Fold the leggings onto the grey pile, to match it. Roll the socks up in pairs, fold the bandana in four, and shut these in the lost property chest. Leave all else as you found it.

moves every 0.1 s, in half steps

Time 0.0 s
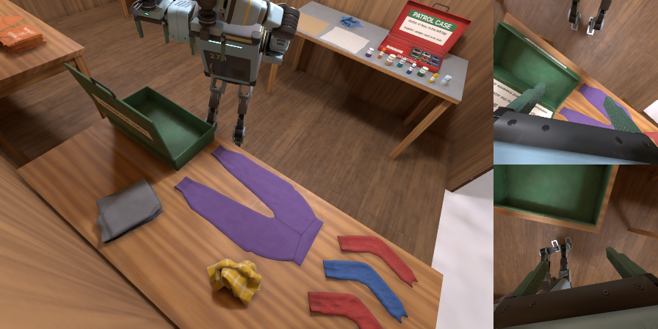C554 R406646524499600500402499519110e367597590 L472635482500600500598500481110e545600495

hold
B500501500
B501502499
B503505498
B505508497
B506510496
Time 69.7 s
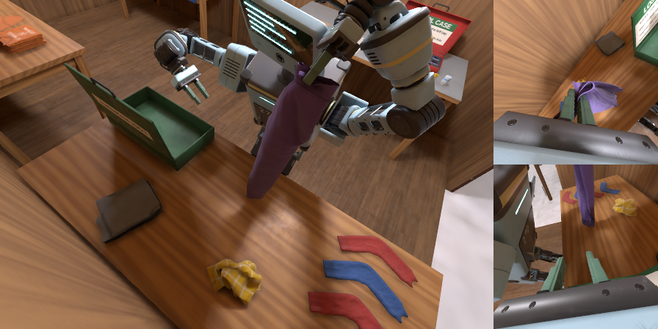C554 R470660444567558453443500418040e438653543 L539578369448571453506558581007e616592367

hold
hold
hold
hold
hold
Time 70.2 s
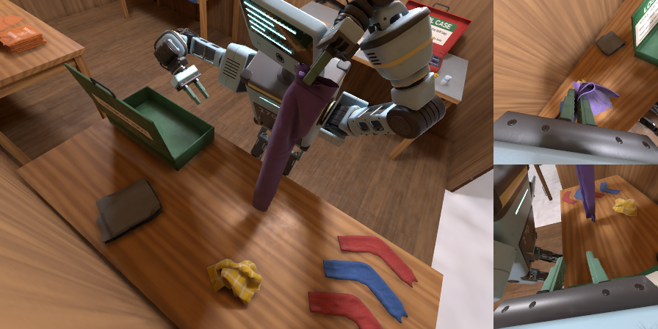C554 R470660444567558453443500418040e438653543 L539578369448571453507558581007e616592367

hold
hold
hold
hold
hold
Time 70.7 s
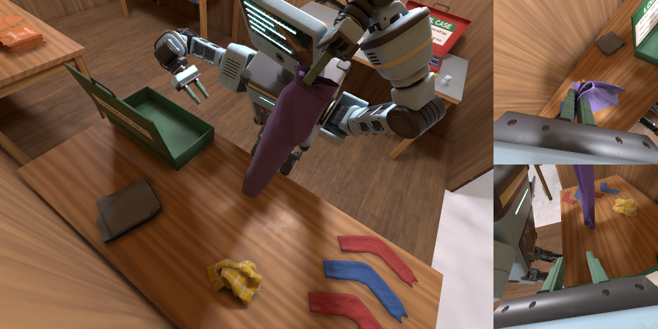C554 R470660444567558453443500418040e438653543 L539578369448571453507558581007e616592367

hold
hold
hold
hold
hold
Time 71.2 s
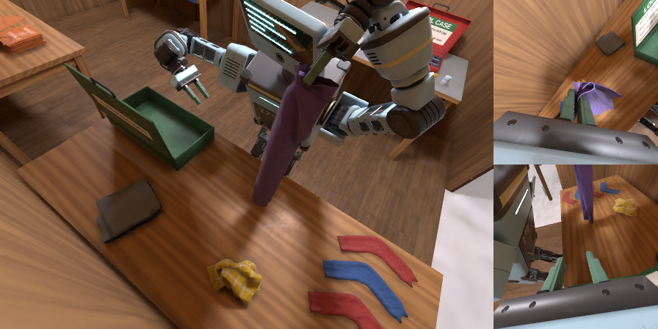C554 R470660444567558453443500418040e438653543 L539578369448571453507558581007e616592367

hold
hold
hold
hold
hold
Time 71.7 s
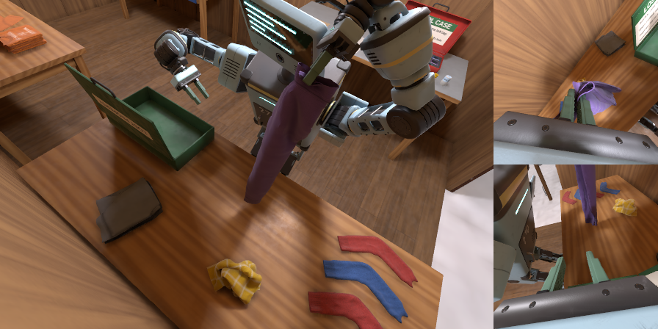C554 R470660444567558453443500418040e438653543 L539578369448571453507558581007e616592367

hold
hold
hold
hold
hold
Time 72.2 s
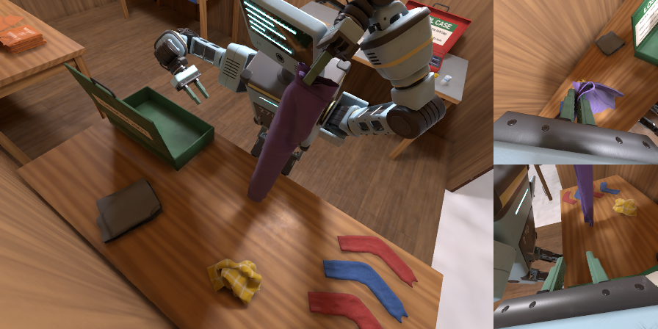C554 R470660444567558453443500418040e438653543 L539578369448571453507558581007e616592367

hold
hold
hold
hold
hold
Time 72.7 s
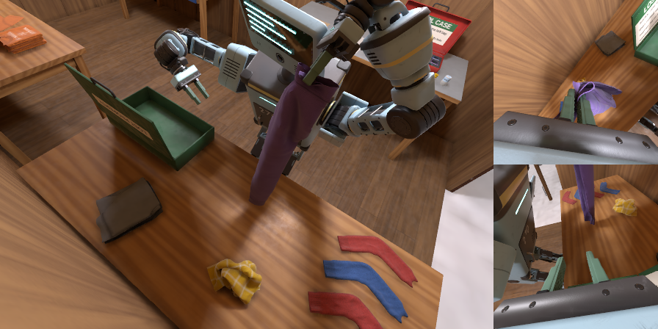C554 R470660444567558453443500418040e438653543 L539578369448571453507558581007e616592367

hold
hold
hold
hold
hold
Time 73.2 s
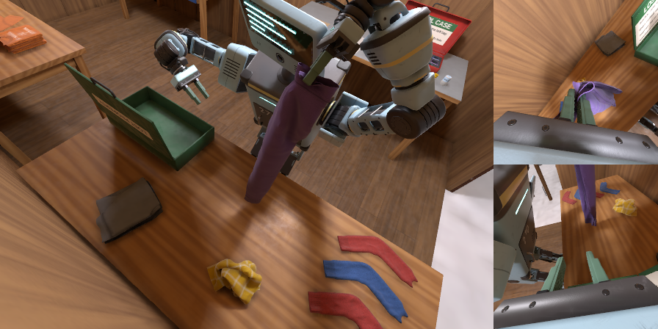C554 R470660444567558453443500418040e438653543 L539578369448571453507558581007e616592367

hold
hold
hold
hold
hold
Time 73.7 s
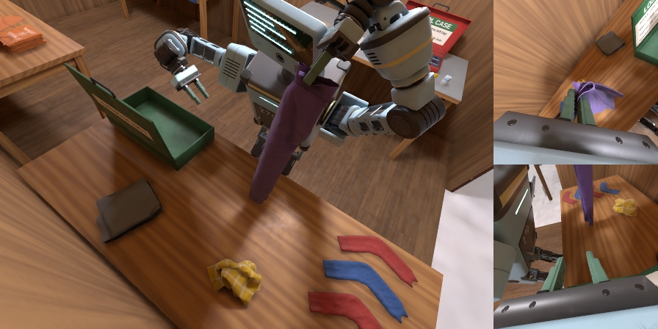C554 R470660444567558453443500418040e438653543 L539578369448571453507558581007e616592367

hold
hold
hold
hold
hold
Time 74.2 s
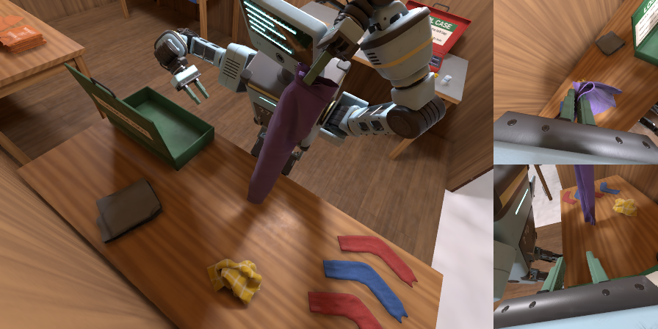C554 R470660444567558453443500418040e438653543 L539578369448571453507558581007e616592367

hold
hold
hold
L478504471510494501500
L457508443517488502500
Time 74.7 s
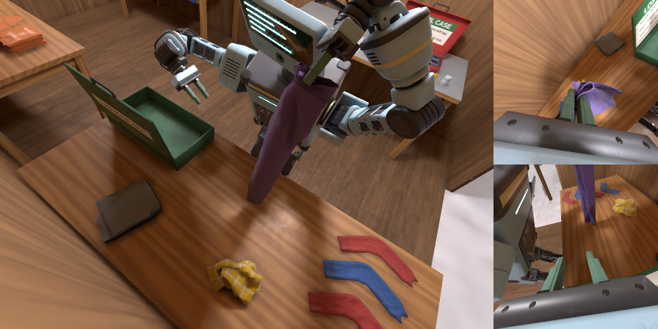C554 R470660444567558453443500418040e438653543 L538578367449572454505556582007e614592367

L445512433521486504500
L448510438521486504500
L454508449521486504500
L460506460519486504500
L468506473519486504500
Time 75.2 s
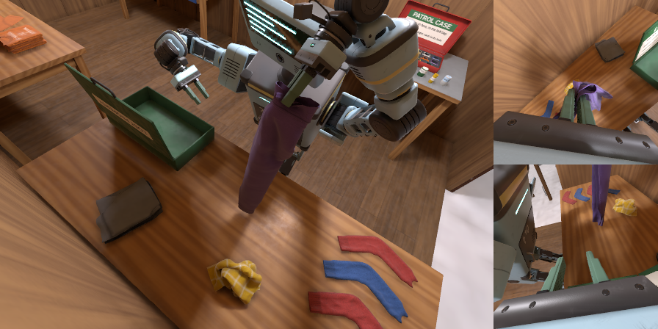C554 R470660444567558453443500418040e438653543 L525580352452579463493539592007e602594365

L474506484521486504500
L476504499524486506500
L474504514527484509500
L465502525527484512500
L457502531527484512500
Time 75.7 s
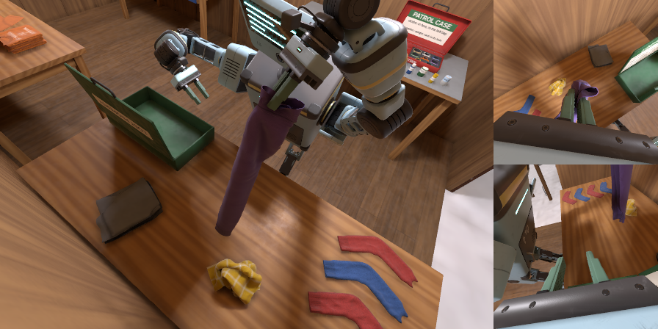C554 R470660444567558453443500418040e438653543 L517582352451584475478516596007e595594367

L450502536529484510500
L446502540529484510500
L443502540529484510500
L446500540530484512500
L449500537530484512500
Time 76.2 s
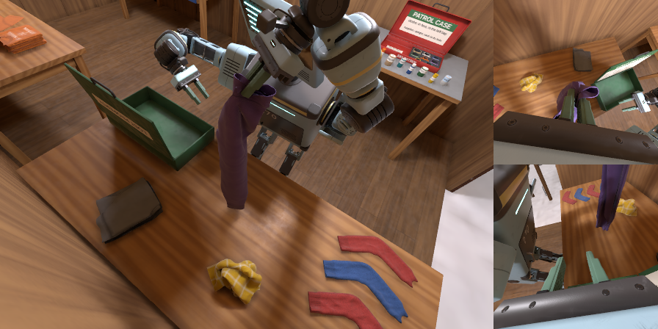C554 R470660444567558453443500418040e438653543 L503582362446583490464487592007e584594371

L454502534529484510500
L461502530527484506500
L467502529526484502500
L467504529527484501500
L467504529527484501500
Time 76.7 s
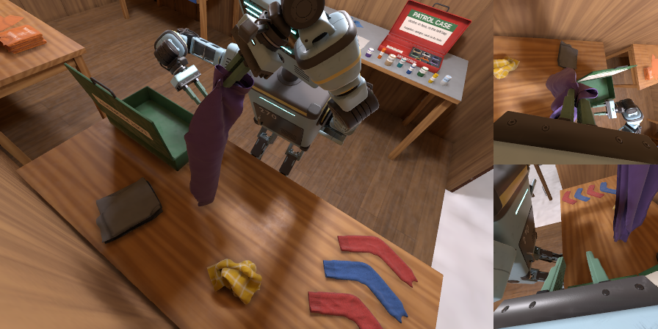C554 R470660444567558453443500418040e438653543 L492583371442582503451463579007e576595375

L467504529525484499500
L468504531525484499500
L470504529525484499500
L471504528525484499500
L475506526525484499500
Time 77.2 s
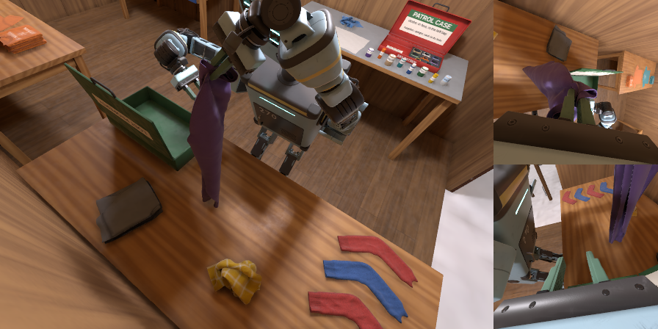C554 R470660444567558453443500418040e438653543 L484584378442580514441447560007e569596380

L480508525527482501500
L482508522527484501500
L487508520525484499500
L491510519525484499500
L498512514524484501500
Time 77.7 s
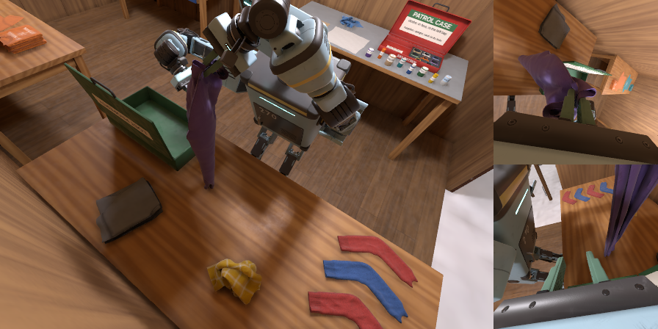C554 R470660444567558453443500418040e438653543 L479587384440576524433435536007e568599377

L509516505514490497500
L518524501503498494500
L528536499497500492500
L535544495497500492500e537514461
L542548490497500492500
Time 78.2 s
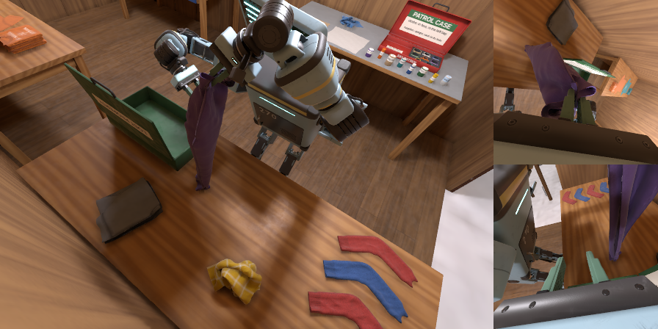C554 R470660444567557453443500418040e438654543 L485595385442578524428437530007e575603368

L543550489495500490500
L543552489495502487500
L543554489495500485500
L546556486494500483500
L549558483494500483500
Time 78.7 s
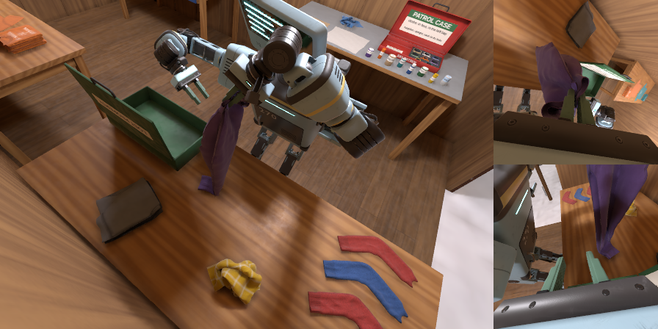C554 R470660444567557453443500418040e438654543 L497609382452585520421448533007e584608359

L550560481494500483500
L550560481494500483500
L552562480494502483500
L554562480494502483500
L554562480494500483500
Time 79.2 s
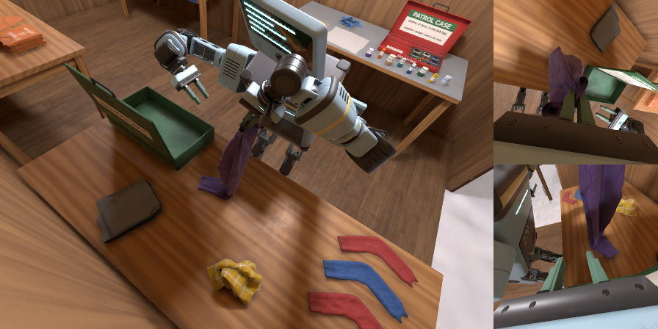C554 R470660444567557453443500418040e438654543 L510626376465592515415462536007e594614352

L550558481494500486500
L531536488497500492500
hold
hold
hold
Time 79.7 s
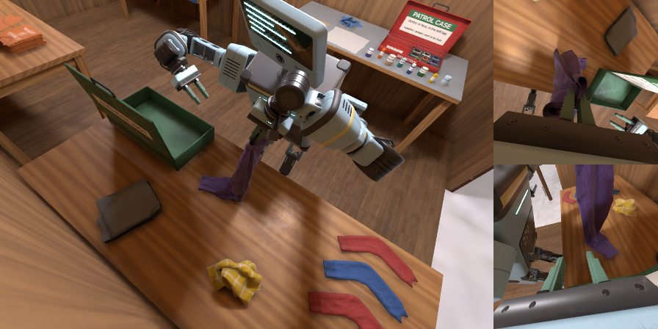C554 R470660444567557453443500418040e438654543 L517634374471595513412468537007e599617349

hold
hold
L500500500499500499500
hold
hold
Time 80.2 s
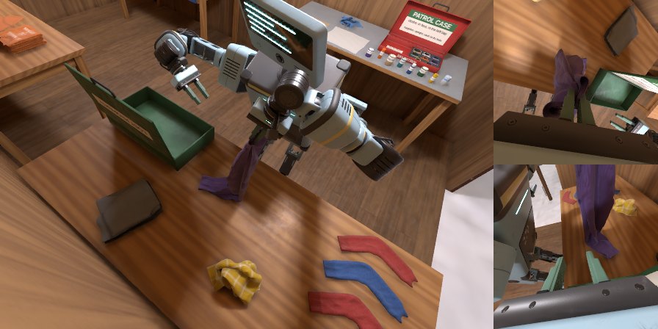C554 R470660444567558453443500418040e438654543 L517634374472595512412469537007e599617349

hold
hold
hold
hold
hold
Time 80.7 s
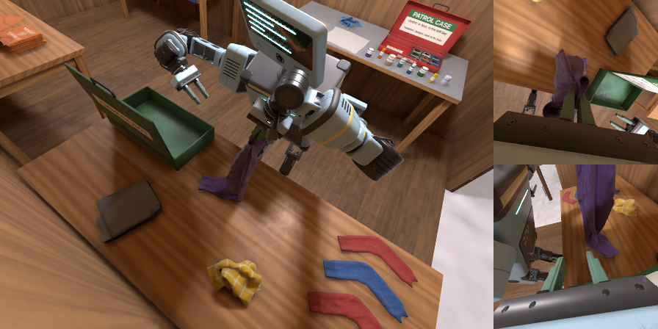C554 R470660444567558453443500418040e438654543 L517634374472595512412469537007e599617349

hold
hold
hold
hold
hold
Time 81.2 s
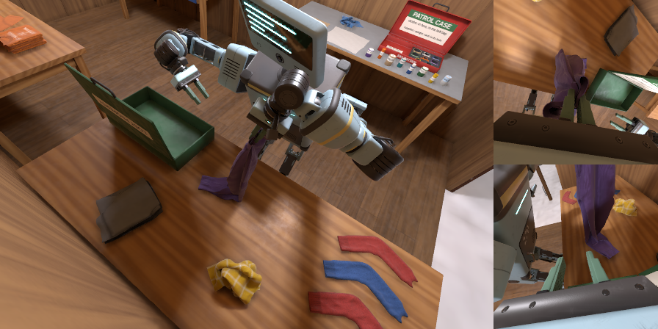C554 R470660444567558453443500418040e438654543 L517634374472595512412469537007e599617349

hold
hold
hold
hold
hold
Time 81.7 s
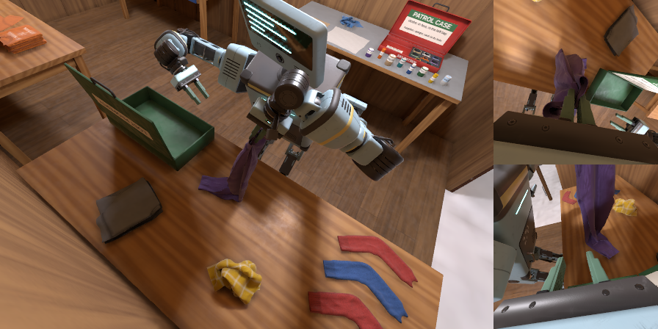C554 R470660444567558453443500418040e438654543 L517634374472595512412469537007e599617349

hold
hold
hold
L527518489498500496500
L553538478495500490500
L566548471495500487500
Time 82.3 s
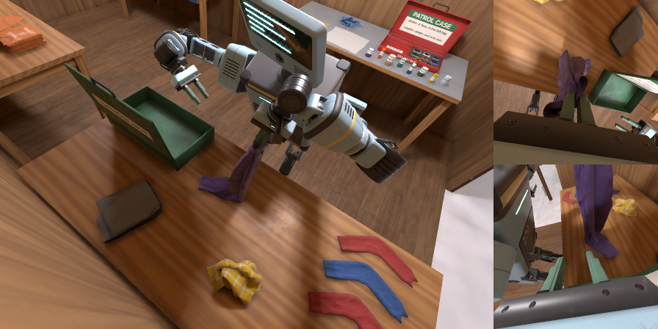C554 R470660444567557453443500418040e438654543 L522638372475596510411473537007e603619348

L564548472497500489500
L561548475495500487500
L561550475495500487500e551520493
L561552475495500487500
L563552474494500489500
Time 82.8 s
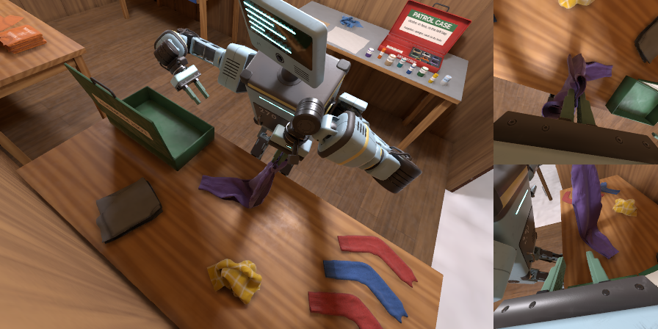C554 R470660444567557453443500418040e438654543 L539651365485599506409484538007e617626345

L561554472494502489500
L560554474495502487500
L561556475497500489500
L561560475
L561564475498500496500
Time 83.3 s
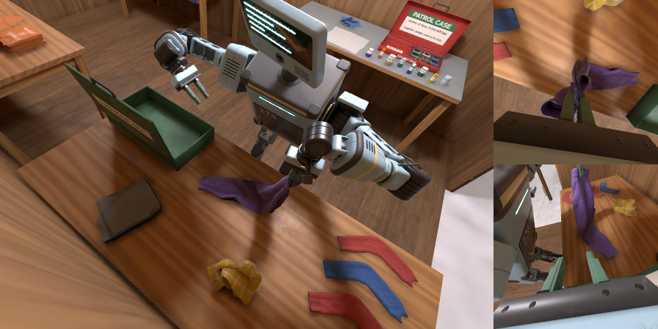C554 R470660444567557453443500418040e438654543 L556666358494600503408493539007e632635345

L560566474498500496500
L559566475497500494500e564532516
L559566475497500494500e563528521
L559566475498500496500
L557568477498500496500
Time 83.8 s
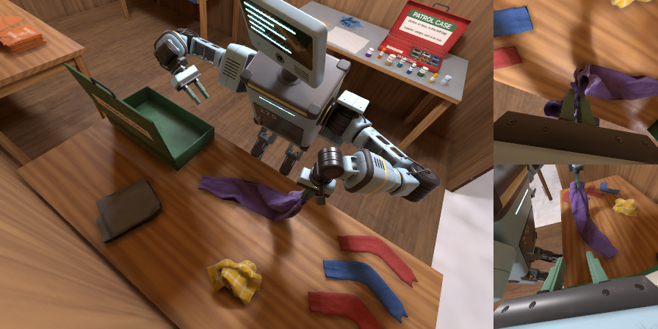C554 R470661444567557453443500418040e438654543 L572685351498600501408497539007e649645350

L554564480497500494500
L552560480
L549558483
L546556483
L545554484
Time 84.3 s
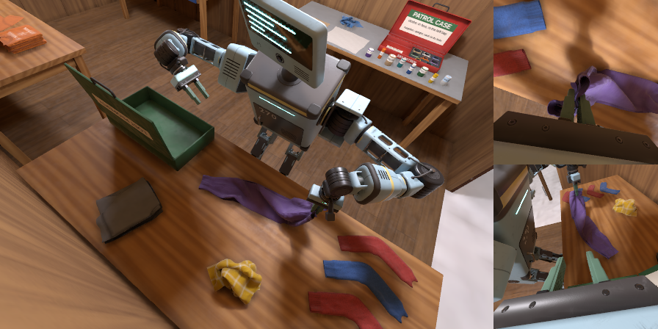C554 R470660444567557453443500418040e438654543 L585701346500600500408500539007e661651357

L542554484
L542552484499500499500
L541552486
L539550487
L539550487
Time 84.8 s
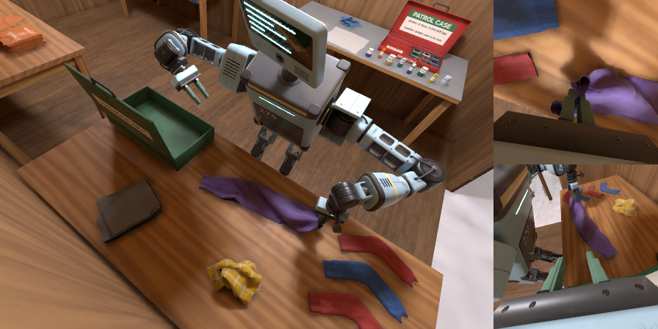C554 R470660444567557453443500418040e438654543 L596715342501600500408501539007e670654365

L538548489
L535546489
L534544490
L529540492
L518526495
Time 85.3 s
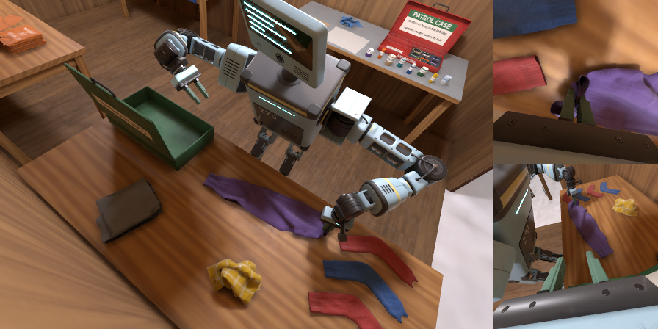C554 R470660444567558453443500418040e438654543 L606727340501600500408501539007e674655370

hold
hold
hold
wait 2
L497500500
L496500502 B500502500
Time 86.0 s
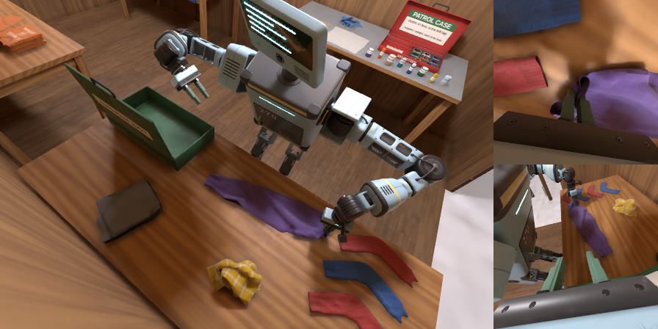C554 R470660444567557453443500418040e438654543 L606729340501600499408501539007e674655370

L493500504 B500504500
L492500506 B500506500
L490500507 B499507500
L485500510 B499509499
L482500513 B499511499
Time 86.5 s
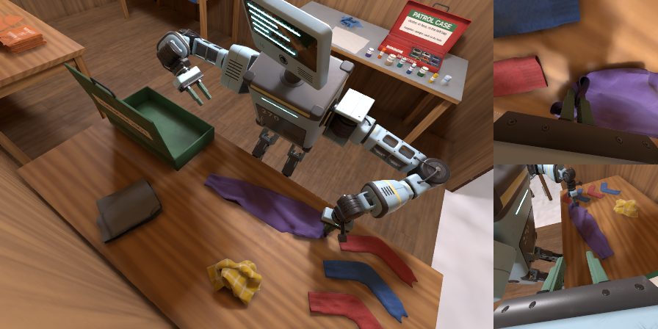C554 R473660442567557453443500418040e441654541 L606728340501600499408501539007e676656367

L479500513 B499512499
L479500513 B499513500
L475500515 B499514500
L474500516 B499516499
L475500515 B499516499
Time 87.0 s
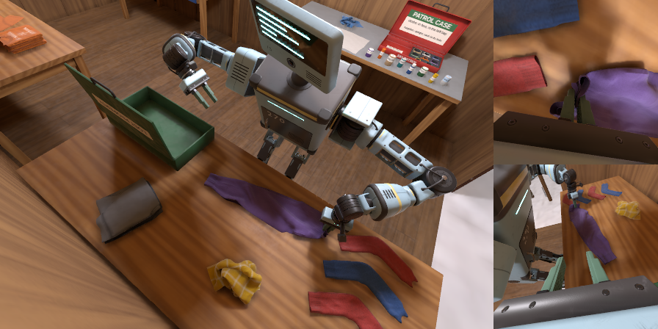C554 R480660438567557453442500418040e447654538 L606728340501600499408501539007e678657359

L475500515e480496481 B499516499
L472500518 B499516500
L471500519 B499516499
L475502518 B499516499
L476500516 B499516499
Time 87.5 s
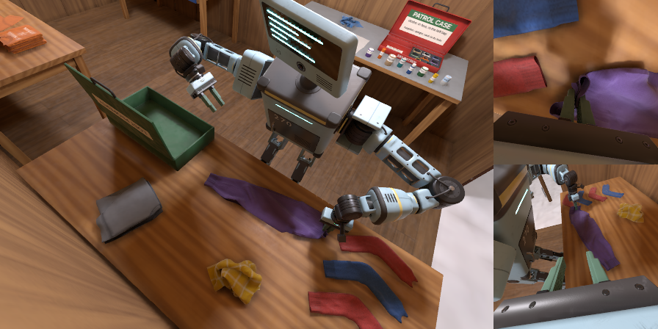C554 R487660434567558453442500418040e455653534 L606729340501600499408501539007e680657349

L476500516 B499515500
L478500515500498500500 B499514500
L479498513 B499512499
L481498512 B499511499
L483500509 B499509500
